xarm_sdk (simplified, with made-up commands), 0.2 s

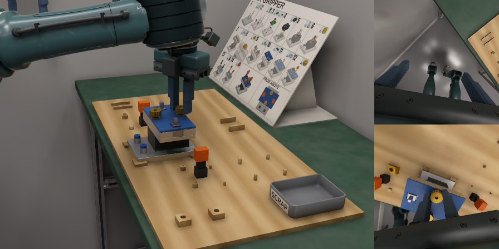R 477 -321 108, 0 0 -100, -2 -100 0, 24. L 490 169 254, 0 0 -100, 0 -100 0, 110. Base. Camera -305 -877 484, 75 52 -40, 57 -82 1
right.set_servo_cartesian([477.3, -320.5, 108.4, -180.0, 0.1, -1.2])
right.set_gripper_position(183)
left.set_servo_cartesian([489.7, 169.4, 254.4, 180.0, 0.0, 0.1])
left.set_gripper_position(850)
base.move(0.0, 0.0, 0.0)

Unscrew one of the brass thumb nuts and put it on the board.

right.set_servo_cartesian([476.5, -321.2, 108.2, -180.0, 0.1, 29.3])
right.set_gripper_position(107)
left.set_servo_cartesian([489.5, 169.2, 254.7, 180.0, 0.0, 0.1])
base.move(-0.1, -0.1, 0.0)
